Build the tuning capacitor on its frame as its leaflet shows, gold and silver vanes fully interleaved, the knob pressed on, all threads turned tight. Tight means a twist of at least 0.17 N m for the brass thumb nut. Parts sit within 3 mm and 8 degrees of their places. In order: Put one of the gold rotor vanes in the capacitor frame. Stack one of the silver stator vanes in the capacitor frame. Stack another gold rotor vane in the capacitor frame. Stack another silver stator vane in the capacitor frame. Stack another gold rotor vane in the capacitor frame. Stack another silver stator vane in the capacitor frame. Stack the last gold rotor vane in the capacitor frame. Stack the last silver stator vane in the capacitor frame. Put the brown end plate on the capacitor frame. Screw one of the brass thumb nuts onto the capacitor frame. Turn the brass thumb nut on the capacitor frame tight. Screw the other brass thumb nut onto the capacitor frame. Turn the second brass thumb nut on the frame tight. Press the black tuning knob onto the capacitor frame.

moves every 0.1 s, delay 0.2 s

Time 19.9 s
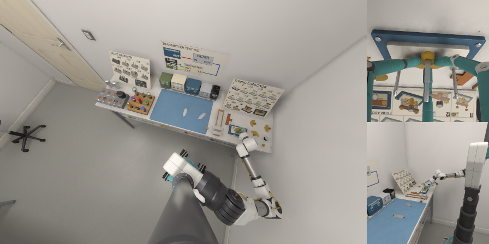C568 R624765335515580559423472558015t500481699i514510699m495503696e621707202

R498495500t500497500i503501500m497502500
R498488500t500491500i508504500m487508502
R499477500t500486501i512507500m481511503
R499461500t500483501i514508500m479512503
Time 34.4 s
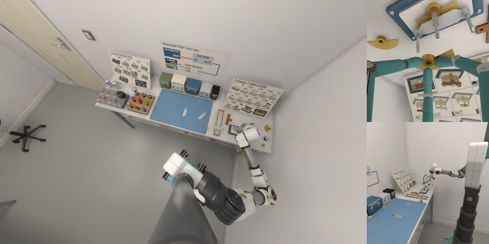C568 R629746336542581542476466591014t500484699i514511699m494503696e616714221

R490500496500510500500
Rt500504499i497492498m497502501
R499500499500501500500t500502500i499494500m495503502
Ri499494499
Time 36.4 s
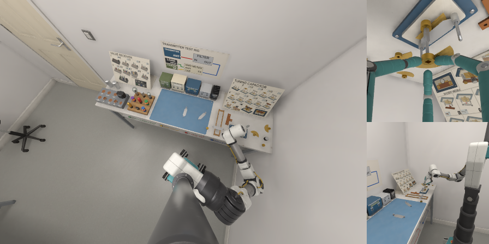C568 R624747333554578530498465594020t500482699i516509699m489506698e609720230

R498511499
R498515500
R498515500
R499515500
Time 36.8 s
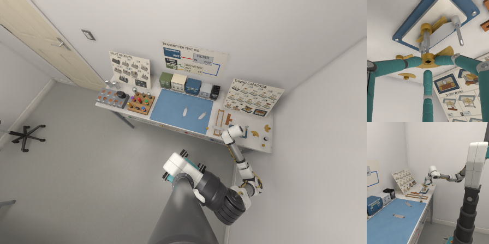C568 R624751333555578530499465594020t500482699i516509699m489506698e608721229

R499514500i495497499
R499514499
R498515499
R499516500
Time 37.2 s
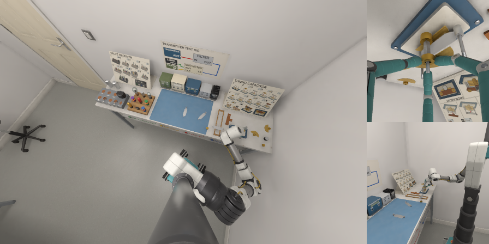C568 R625756333555578530499465594019t500482699i515510699m489506698e607722227

R499514500
R498510500
R498505500
Ri498496499
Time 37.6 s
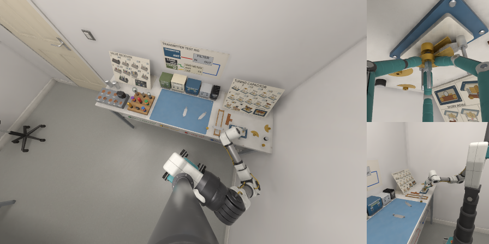C568 R625762333555578530499465594019t500482699i515510699m489506698e606724226

hold
hold
R499500500t500502499i498498499
Rt500501500i499500500
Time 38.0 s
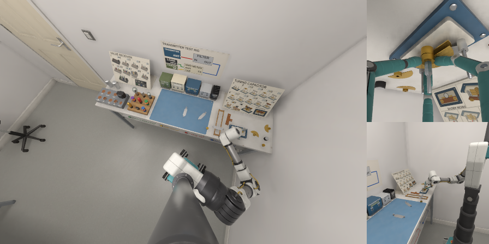C568 R625762333555578530499465594019t500482699i515510699m489506698e606724226

Rt500499500i501501500m499501500
R498498500t500498500m498501500
R498497500t500497500i502501500m497501500
R498495500t500497500i503501500m497502500
R499487500t500492500i508504500m491506501
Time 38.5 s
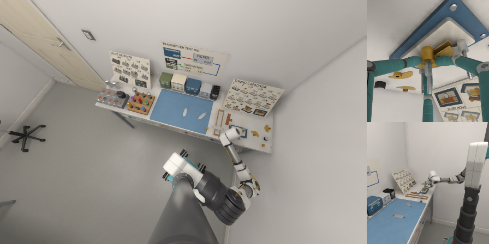C568 R624762333555578530499465594024t500480699i516511700m487507698e606724226

R499477500t500488500i512506500m486508501
R499461500t500484500i514507500m483510501
R496449501t500484500i515508500m483509501e511489516
R484448506t500484500i515508500m484509500e506491526
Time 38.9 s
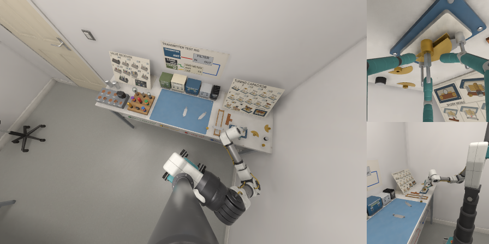C568 R624755333555578530499465594053t500466699i529517700m473516699e607723227

R468458511499498500500t500484500i515508500m484509500e497496532
R452475517499492500500t500483500i515508500m485509500e490501530
R442489520498484499500t500483500i515509500m485509500e490502522
R438498521498476499500t500484500i515509500m485509500
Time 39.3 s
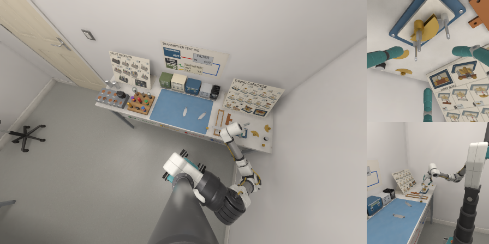C568 R615740337554578532496465594099t500443700i549528700m452528700e607721237

R437501522498471500500t500487500i512507500m487507500
R438506521498468501500
R443513520498468501500
R459529514498467500500
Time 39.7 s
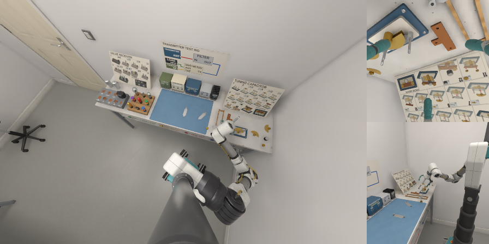C568 R593740345542579546465468588137t500425700i565537700m435537700e604721242

R477542508498468500500
R492542502499473500500
R499533499500480500500
R500518499500488500500
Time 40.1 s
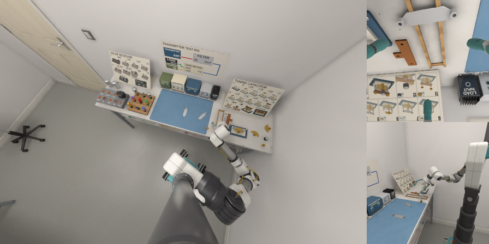C568 R581753350522580556434470569138t500425700i565538700m435537700e608721234

hold
R499501500
hold
hold
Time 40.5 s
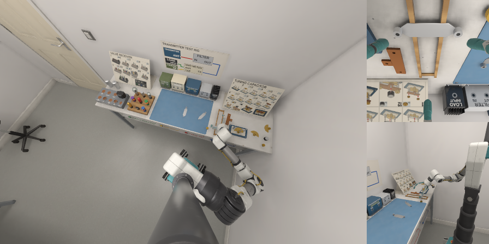C568 R580758350516580558427470562138t500425700i565538700m434537700e610719230

R499506500e502498497
R499513500
R499516499
R498514499
R498508499
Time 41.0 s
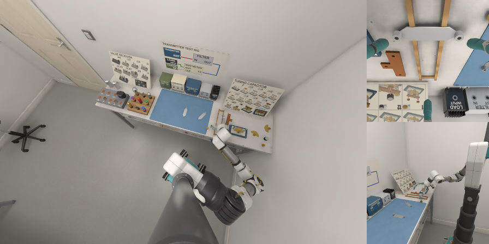C568 R580762350516580558428470562138t500425700i565538700m434537700e610720229

R498503500
hold
hold
hold
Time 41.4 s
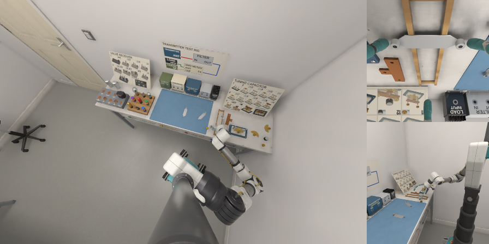C568 R580764350516580558428470562138t500425700i565538700m434537700e609720229

Rt500505500i496498500m504498500
R499499500t500511500i492495500m509495500
Rt500511500i491495500m510495500
Rt500501500i498499500m502499500
Rt500500501i497496501m500500501
Rt500505500i493493500m504498500
